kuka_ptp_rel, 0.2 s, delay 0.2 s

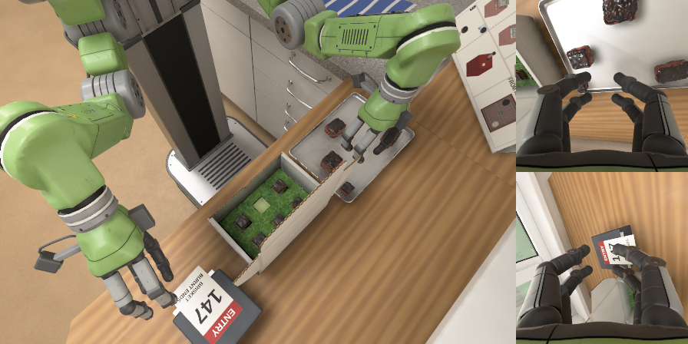R joints 28 -23 80 80 144 125 -53, 520 -394 188, 59 -16 -79, -76 21 -61, 32, tips 18 -24 146, 18 24 147, -18 24 147, -18 -24 147. L joints -8 14 47 63 118 165 16, 569 80 81, 6 -20 -98, 24 95 -18, 32, tips 18 24 147, 18 -24 147, -18 -24 147, -18 24 146. Torso joints 726. Base. Camera 653 -288 652, -33 26 -91, 69 72 -4

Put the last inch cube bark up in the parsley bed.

R: GRIP(32.1)
L: PTP_REL {A1 0.54, A2 2.52, A3 -2.63, A4 -1.05, A5 2.92, A6 0.05, A7 15.63}
L: GRIP(31.9)
